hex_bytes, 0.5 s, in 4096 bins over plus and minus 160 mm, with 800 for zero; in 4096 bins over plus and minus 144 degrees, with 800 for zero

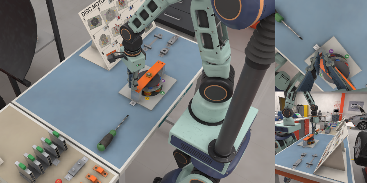R -11 942 879, 1 100 0, -49 1 87, 10. Base. Camera 1039, 1 75 67, 100 -1 0

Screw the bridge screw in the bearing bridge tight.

7F98208047FC7FF935FFF800800800
